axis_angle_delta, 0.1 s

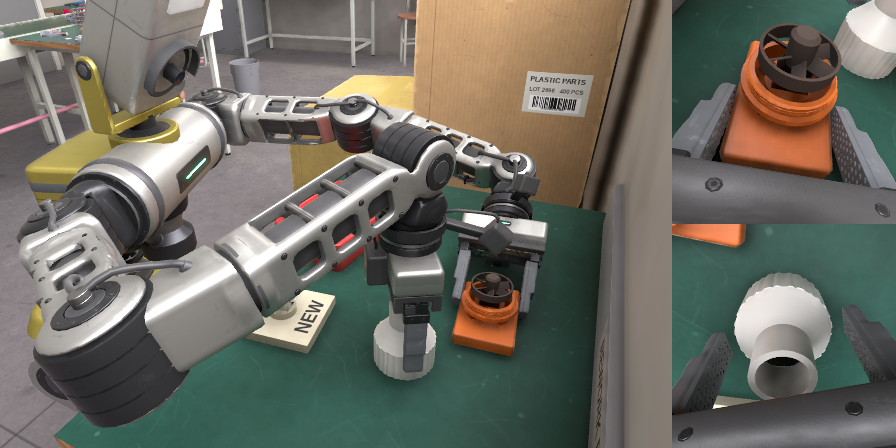R 452 -236 901, 0 0 -100, 21 -98 0, 85. L 557 -142 876, -19 -89 -42, -98 21 0, 71. Base. Camera 458 -662 1296, -16 84 -51, 99 16 -4

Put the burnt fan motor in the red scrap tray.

right position: 0.0 0.1 4.1; rotation: 0.00 0.00 -1.00 2.5
left position: 0.0 0.0 0.0; rotation: -0.37 -0.53 0.76 0.2; gripper: 5.7
